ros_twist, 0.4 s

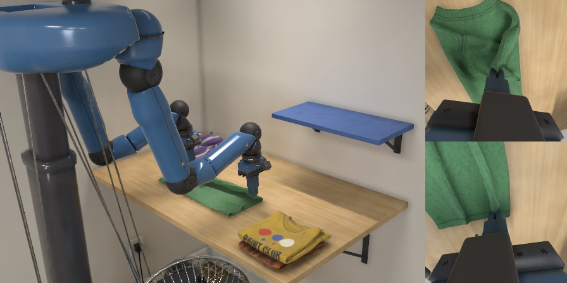R 515 -202 47, 5 0 -100, 100 0 5, 3. L 470 86 90, 17 -5 -98, 90 -39 18, 3. Base. Camera -615 -1298 815, 61 71 -34, 75 -66 -4

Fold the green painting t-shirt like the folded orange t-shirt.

right_twist: {linear: {x: -0.025, y: 0.000, z: -0.020}, angular: {x: -0.01, y: -0.03, z: 0.00}}
right_gripper: {position: 0.000}
left_twist: {linear: {x: -0.064, y: -0.002, z: -0.052}, angular: {x: 0.07, y: 0.12, z: -0.43}}
left_gripper: {position: 0.000}
cmd_vel: {linear: {x: 0.000, y: 0.000}, angular: {z: 0.000}}
